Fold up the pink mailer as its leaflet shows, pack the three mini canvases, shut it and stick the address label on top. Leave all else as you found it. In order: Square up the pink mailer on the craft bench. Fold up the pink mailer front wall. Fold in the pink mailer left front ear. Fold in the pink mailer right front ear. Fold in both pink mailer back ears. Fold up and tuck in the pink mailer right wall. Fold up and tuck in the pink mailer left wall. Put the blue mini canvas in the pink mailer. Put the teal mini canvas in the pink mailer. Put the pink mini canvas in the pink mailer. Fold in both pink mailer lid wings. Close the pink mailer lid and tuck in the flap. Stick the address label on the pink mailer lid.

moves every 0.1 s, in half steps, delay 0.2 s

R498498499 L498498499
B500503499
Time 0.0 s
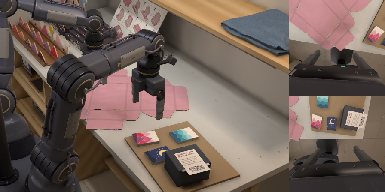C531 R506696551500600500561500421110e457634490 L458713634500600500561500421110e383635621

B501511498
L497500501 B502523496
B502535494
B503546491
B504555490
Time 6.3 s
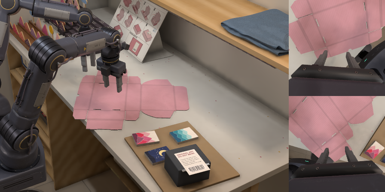C531 R475729642505599512584502445053e429657572 L446736697505599487450492414055e367663699

R513520558505478495500 L530504504495552493500
R513520558505478495500 L532504502495554493500
R513520558507480495500 L532504502497552495500
R513520556507480495500 L532504502497552495497
R512516551505482495500 L533502501495554493500
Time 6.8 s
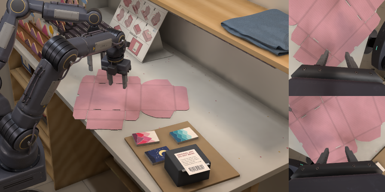C531 R479735658505598518593502463053e437662582 L455737698503598481416493447054e377670703

R510512543505484497500 L530504502495552493500
R507510534505486497500 L532504502497552493500
R507510526504490499500 L532504502497554493500
R503506515502494498500 L532502502497554493500
R499500506 L530504502495550493500
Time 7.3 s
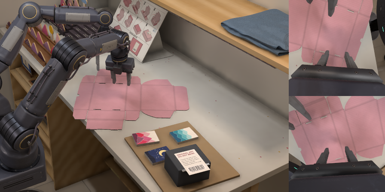C531 R482738669505597523597500477053e441665588 L463739698499597478401496487051e385677705

L518502500497530495500
hold
L498498498500502500500
hold
hold
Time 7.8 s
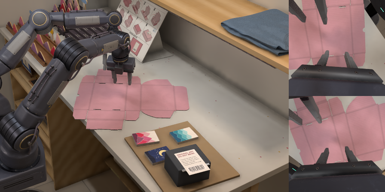C531 R482739671505597524598500479053e442666589 L469739699495597476402500521051e394685705

L498498500
hold
hold
R498498498
L496496497
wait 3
R494526499 L494528499
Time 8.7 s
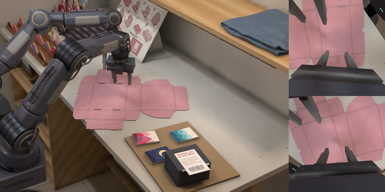C531 R482739671505597524598500479053e442666589 L469739699495597476402500521051e394684704

R488556500 L488558498
R485574501 L486574499
R487570502 L488570498
R490560498 L490562498
R494548499 L492548498502500498500
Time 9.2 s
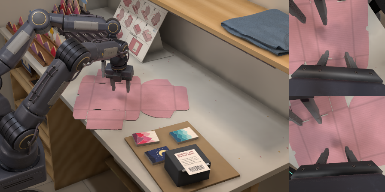C531 R480751671505597524598500479053e444668590 L467751699495597476402500521051e392685707

R496534499 L494534499
R498520500 L498520500
R498508500 L498510500
hold
hold
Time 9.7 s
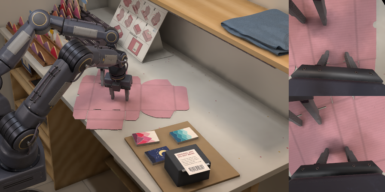C531 R479760671505597524598500479053e446670593 L466760698495597477402500521051e392687709

R487508502500484500500 L471510492500482500500
R475510503500466500500 L444512483500466500500
R467510501498458500500 L426512473498458502500
R465510501498456500500 L425512468498456502500
R464510499498456500500 L426512462498456502500
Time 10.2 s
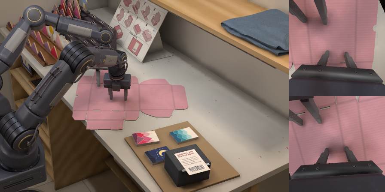C531 R477760672502597525600500493053e447670592 L460760697500597478400501507050e387682710

R464510495500456500500 L430512455498456502500
R465510493500456500500 L435512450496456501500
R467510491498458500500 L438512444496456501500
R467510489498456500500 L443512441498456502500
R470510488500458500500 L449512441498460502500
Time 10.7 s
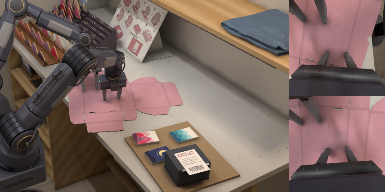C531 R469760671492597523594500535053e450672589 L443760688509597479406501465050e367667705

R480510490500474500500 L466512458496474501500
L482512476
hold
R496510497500498500500 L496512489498498500500
hold
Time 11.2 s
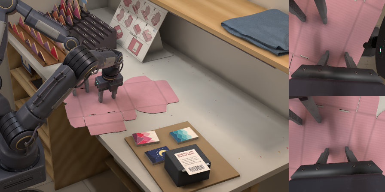C531 R465760669488597521586500552053e451673588 L436760681513597480415500448050e362663701

hold
L496512491
R496506497 L496508491
R498490489500502500500 L498492498498502500500
R499474475500506500500 L504476509500504500500
R503468445500516500500 L521470537500514500500
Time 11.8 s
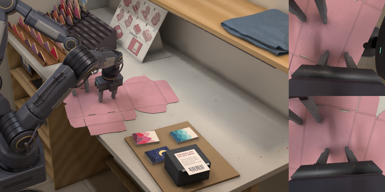C531 R465759669487597520586500552053e450672587 L436759680512597480415500448051e361663701

R505476415500526500500 L534476562500526500500
R506488401500532500500 L539490577498534500500
R504494399500532500500 L539496579500534500500
R503502405500528500500 L532504574500530500500
R503510417500526500500 L524510562500526500500
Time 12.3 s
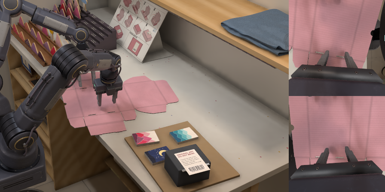C531 R466754651492597523594500534053e443665575 L443755694508597477406500466051e365666705

R500520441500518500500 L514520542500518498500
R499526463500510500500 L507526524500510498500
R499526484 L502524509
R499518496500502500500 L500518502
R498510500 L498510500502500500500
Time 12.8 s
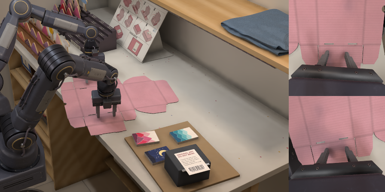C531 R467759635496597524598500518053e435661563 L448760706504597476402500482051e372675713

R498508500
hold
hold
R515508507498486500500 L480510496500486500500
R532510515498472500500 L463512490500472500500
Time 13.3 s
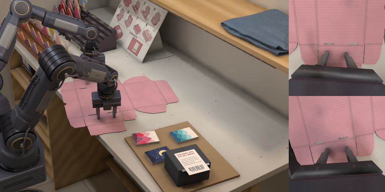C531 R467760635496597524598500517053e435661564 L448760706504597477402500482051e373675712

R543510521500464500500 L452512484500464502500
R542510525500462500500 L449512479498464502500
R539510528500462500500 L450512476498464502500
R533510529502466500500 L454512474500466502500
R522510521502478500500 L468512479500476502500
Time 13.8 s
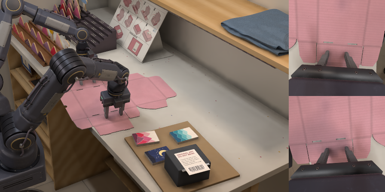C531 R476760640489597521590500544052e445667568 L439760703511597479410501456050e363668709

hold
L491512492498498500500
R501510504
hold
R499506504 L493508493
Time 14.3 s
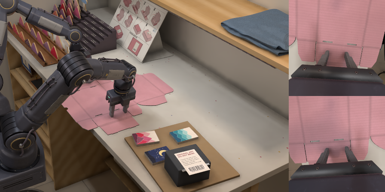C531 R478760642487597520585500553053e448670570 L436760702513597480415501447051e359666707

R497490505 L492484490500500500500
R491474514 L487458483502500498488
R474468540 L477436461508500491500
R461478563 L462436435513500488469
R453492578500502500500 L456450417515500485500
R455500581 L456466407517500485463
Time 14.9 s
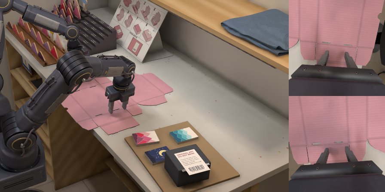C531 R475755648487597521585500553053e447669573 L432751696516597484415505447044e349660699

R457504573500502500500 L457482401515500487500
R463510560500502500500 L461492402515500487500
R476516540 L461498402515500487500
R485524522 L463500403515500487500
R494520507 L468500416513500488500
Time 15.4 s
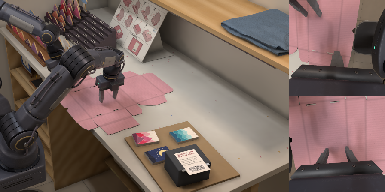C531 R466756665487597520586501551053e448670584 L422745674528596497417522449000e336655690

R498512502 L476500438508500491500
R500508500 L485500464
R500510500
L498500498500500500500
hold
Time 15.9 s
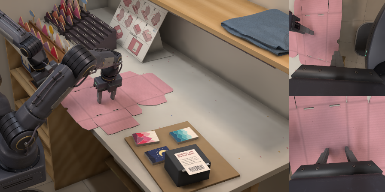C531 R464760668488597521586500551053e449672587 L415744656536593506420534452000e333654687

hold
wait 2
L500500500
hold
L500502500
hold
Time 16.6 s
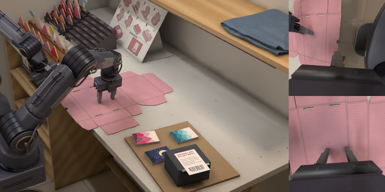C531 R464760668488597520586500551053e449672587 L415745656536593506420534452000e334654687

L500500500
hold
L500506500
L498538500
L496572497
L497592495
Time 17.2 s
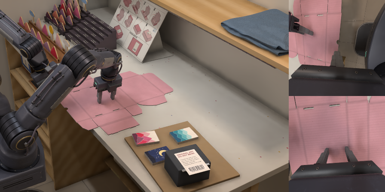C531 R464760668488597520586500551053e450672587 L415748656536593506420535452000e336654687

L499588496
L509550504
L518510510
L518480512
L511468508
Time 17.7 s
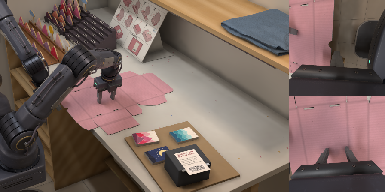C531 R464760668488597520586500551053e449672587 L417764656536593506419534452000e352655688

R498510500500500500500 L513458507
L520452510
R496510497 L535448517
L548450526
L559464532498500502500
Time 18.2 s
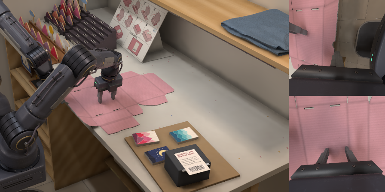C531 R465760668488597521586500551053e449672587 L420755659535593506419534452000e347655689

L564482536494500507500
L562504537494500509500
L556518534494500509500
L543528527494500509500
L531532521496500507500
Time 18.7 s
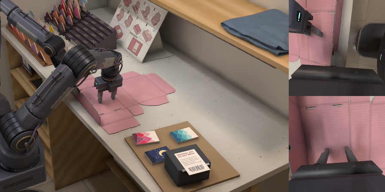C531 R465760668488597521586500551053e450672587 L436751667530595501417527451000e355657694

L514526511
L503514505500500502500
hold
hold
hold
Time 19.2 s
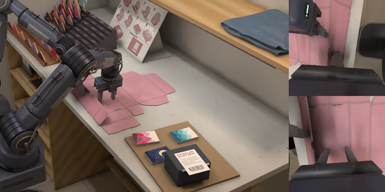C531 R465760668488597521586500551053e450672587 L440754670527596500416523450000e361660696

hold
hold
hold
hold
hold
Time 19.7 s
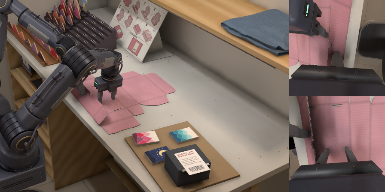C531 R465760668488597521586500551053e450672587 L440754670527596500416523450000e361660696

L480486490503500496500
L460468477506500491500
L440468465507500487500
L431480466506500489521
L418494490500500502500
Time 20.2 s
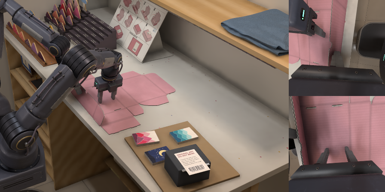C531 R465760668488597521586500551053e449672587 L435750667531595502417528451000e356658694

L410502522494500517540
L408510549489498526540
L409514555486500530540
L410520559485500532540
L420522561486500530539
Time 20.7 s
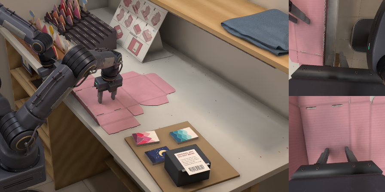C531 R465760668488597521586500551053e450672587 L414750670522598499416519449023e336655689

L461516563490500518500
L506506560496500507500
L533500558
L541500551
L552500535
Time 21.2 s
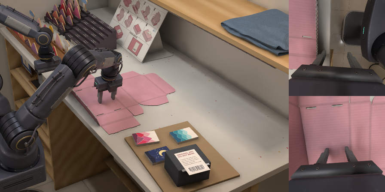C531 R465760668488597521586500551053e449672587 L405754688505599490414500449070e334655691

L560500514
L563498490
L559498473
L553498460
L547498450500500500495e547512512
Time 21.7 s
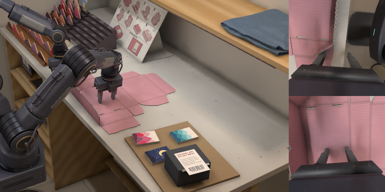C531 R465760668488597521586500551053e449672587 L418754691505599491414499449070e345658697

L536498444
L527500440
L520500443500500498500
L514500450500500498495
L506500471
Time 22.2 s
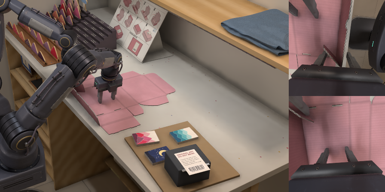C531 R465760668488597521586500551053e449672587 L428754678505599491414500449065e356660698

L500498490500500500495
hold
L498500500500500500495
L498500500
L498500500500500500495
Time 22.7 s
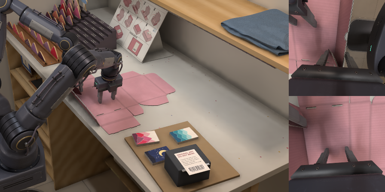C531 R465760668488597521586500551053e449672587 L430754673505599491414500449050e359660697

hold
L498500500500500500495
hold
L498500500500500500495
hold
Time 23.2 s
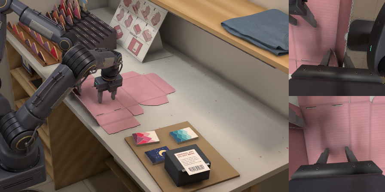C531 R465760668488597521586500551053e449672587 L430754673505599491414500449040e359660697

L500498500500500500495
hold
L500500500500500500495
L498500500
L498500500500500500495
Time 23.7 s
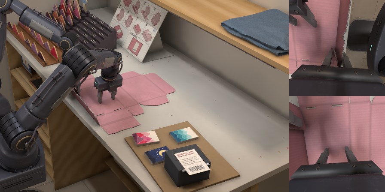C531 R465760668488597521586500551053e449672587 L430754673505599491414500449026e359660697

hold
L498500500500500500495
hold
L496500497500500502495
hold
